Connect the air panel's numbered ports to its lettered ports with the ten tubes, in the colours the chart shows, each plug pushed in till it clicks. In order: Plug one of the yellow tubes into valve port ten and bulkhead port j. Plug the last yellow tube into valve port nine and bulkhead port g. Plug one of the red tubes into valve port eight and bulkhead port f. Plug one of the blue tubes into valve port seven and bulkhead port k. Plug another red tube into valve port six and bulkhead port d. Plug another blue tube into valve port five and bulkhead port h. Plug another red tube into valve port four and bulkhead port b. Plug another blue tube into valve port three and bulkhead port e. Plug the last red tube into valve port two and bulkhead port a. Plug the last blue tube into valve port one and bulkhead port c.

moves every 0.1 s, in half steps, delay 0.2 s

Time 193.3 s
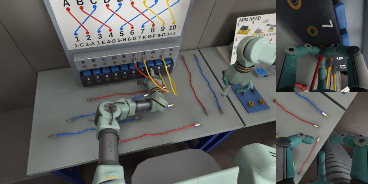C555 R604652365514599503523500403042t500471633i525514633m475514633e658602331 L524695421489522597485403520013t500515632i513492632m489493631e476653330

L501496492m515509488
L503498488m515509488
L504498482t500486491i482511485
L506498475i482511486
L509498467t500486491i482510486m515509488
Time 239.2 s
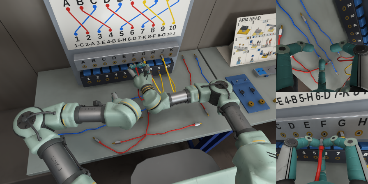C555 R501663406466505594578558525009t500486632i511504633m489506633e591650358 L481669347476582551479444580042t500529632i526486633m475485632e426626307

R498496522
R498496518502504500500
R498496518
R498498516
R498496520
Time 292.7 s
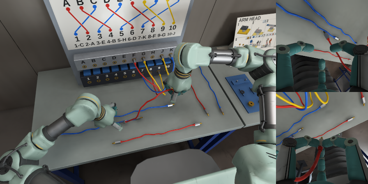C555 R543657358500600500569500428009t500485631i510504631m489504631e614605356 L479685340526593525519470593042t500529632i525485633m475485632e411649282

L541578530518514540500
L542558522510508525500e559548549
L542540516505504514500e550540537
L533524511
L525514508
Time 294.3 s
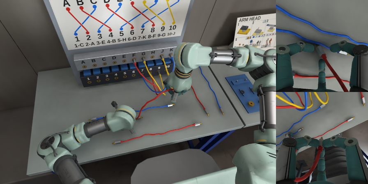C555 R544657358500600500569500428009t500485631i510504631m489504631e614605355 L491707349499594535540468586042t500529632i525485633m475485632e429665300

Lt500489500i490506500m510506500
Lt500491500i489506500m510506500
Lt500493500i495503500m504503500
Lt500494500i495503500m505503500
Lt500502498i496502497m504502497
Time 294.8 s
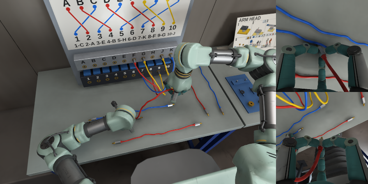C555 R544657358500600500569500428009t500485631i510504631m489504631e614605355 L491707349499594535540468586018t500517632i515491633m485491633e429665300

Lt500497495i489507491m511506491
Lt500492491i483510485m517510485
Lt500488492i484509486m517509486
L502492496i485509488m515508488
L502482496
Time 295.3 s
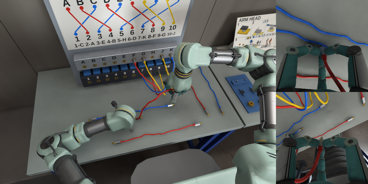C555 R544657358500600500569500428009t500485631i510504631m489504631e614605355 L491707349499594535540468586010t500515631i510494631m489494631e429665300

R498494500504498502500 L500466500502498502500m516509488
R495488507510496503500 L499452506506492499500
R486478517523488508500 L496442518518478498500
R475468533537482512500 L491440535532460497500
R464458546552474515500 L487444555552444497500e520492522
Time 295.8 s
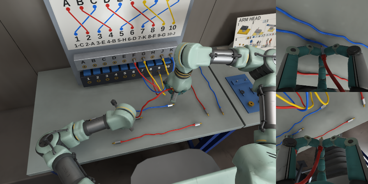C555 R543656359499600502570502428009t500485631i510504631m489504631e614605355 L491702350498593536539467586009t500514631i510494631m489494631e429661302

R459452556562472516500 L483452576568434497500e535518525
R460454560566470514500 L482464586576440497500
R466462562563474512500t500510492i493493494m509492492 L484476586574454497500t500490493i486509487m515509488
R474470561559476508500t500511492i491492493m510491491 L486490580570472495500
R479478558555480507500t500513491i489492491m512490489e499566514 L487498574566486494500e502536482
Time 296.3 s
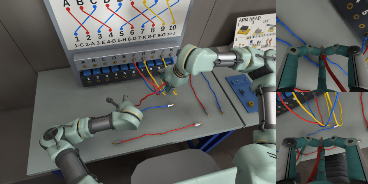C555 R535648370486592537579533449009t500485631i510504631m489504631e612607356 L487691364480573565505434575009t500514631i510494631m489494631e433660307

R483484558551482505500t500513490i489491490m513489488 L487506570562498492500e488516479
R485488556549484505500 L488510567560508492500e482504480
R491490557549486503500 L499516570558516492500e487502487
R498490558548486501500 L511518575557522488500e500504496
R511492551540488500500 L533518575547524489500
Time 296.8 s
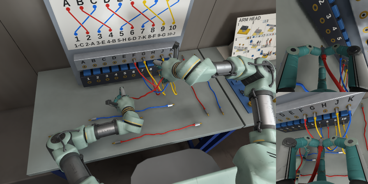C555 R530643385473569567583552480009t500485631i510504631m489504631e612619359 L484689382473536589493407535009t500514631i510495631m489494631e434668303

R526494540528492501500t500512492i489491491m512490489 L557514567531518493500
R536494523516496502500t500510493i491492493m510491491 L574510555516512496500
R537494512t500508494i495494495m507492493 L577506547
R531496505t500509494m507492494 L564502538
R518496500i495494496 L547500530
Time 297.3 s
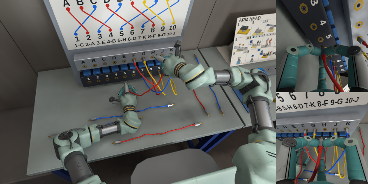C555 R532641396466548581583556501009t500485631i510504631m489504631e619633358 L492692398487507599489401506009t500514631i510495631m489494631e440670307

R508498497 L528500521
L515498515i487510488m514510489
L507498507
hold
hold
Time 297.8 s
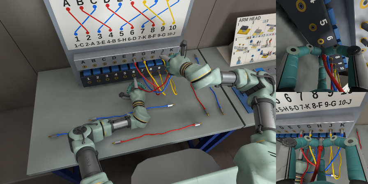C555 R537641397466547581583556502010t500485631i511503631m489504631e623633357 L502693405488507599489401505009t500514631i510495631m489494631e450672313

L500496498
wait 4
R498496496
hold
R498496496
hold
hold
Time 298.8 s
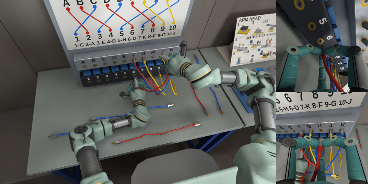C555 R536641397466547581583556502010t500485631i511503631m489504631e623633357 L502693406488507599489401505009t500515631i510495631m489495631e450672313

L495500509
L490502519e507488511
L488504525500498500500e509484515
L490502525e511486515
L492504521
L494504517
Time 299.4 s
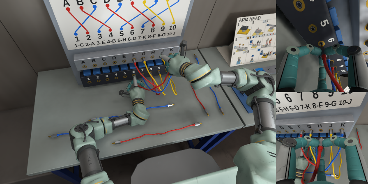C555 R536641397466547581583556502010t500485631i511503631m489504631e623633357 L501694410488507599489401505009t500515631i510495631m489495631e451670315

L495504515i488510488m513510488
L495502515
L494502519t500488492
L492500523
L492500523
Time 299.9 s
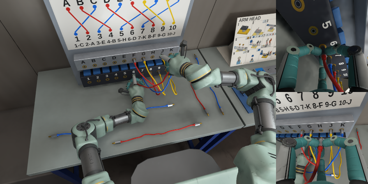C555 R536641397466547581583556502010t500485631i511503631m489504631e623633357 L500695413487506599489401505009t500516631i510496631m489496631e453669316

L492498525
Ri494496496m508493493
hold
Lt500488493i484507488m516507488
hold
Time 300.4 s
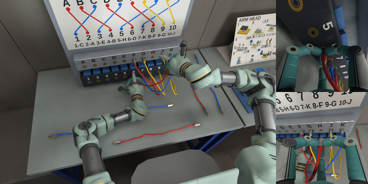C555 R536641397466547581583556502010t500485631i511503631m489504631e623634357 L499695415488507599489401505009t500516631i510496630m489496630e454669317

hold
L498496500
L501494492
L501494490
hold
L501494492
hold
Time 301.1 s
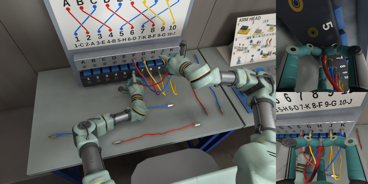C555 R536641398466547581583556502010t500485631i511503631m489504631e623634357 L499695415487507599489401505009t500515631i510496630m490495630e453669316

hold
Lt500492494i487506490m512507490
L502496496t500497498i495502497m505503497
Lt500501500i501500500m499500500
L500496498t500502500i502499500m498499500
Lt500504500i503498500m497498500
L500496498t500504500i504498500m497498500
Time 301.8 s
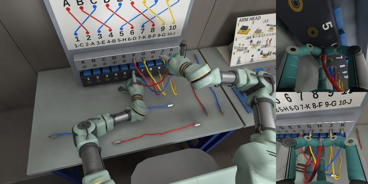C555 R536641397466547581583556502010t500485631i511503631m489504631e623633357 L500695415487507599489401505011t500516632i511495631m488494631e453669316

L501496486t500512501i512493501m488493501
L499496472t500510502i512492501m489493501
R496496496 L491498447
R489496495 L479496426i505496501
R471494493502500500500 L463490405494500499500t500501500e433504454
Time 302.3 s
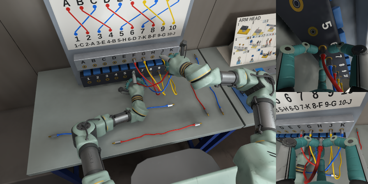C555 R536641397466547581583556502010t500485631i511503631m489504631e623633357 L500695413488507599489401506032t500526632i520490632m480489632e452669315

R449494491504500500500 L449480392486500497500t500500499m499499500e417490448
R418492488506500501500 L444466381473500495500t500500499e408474443
R396494486508500501500 L444456373463500491500e408464441
R380492483510500501500 L441446371457498492500e414452444
R376492482510500503500 L442444375453496494500e425444453
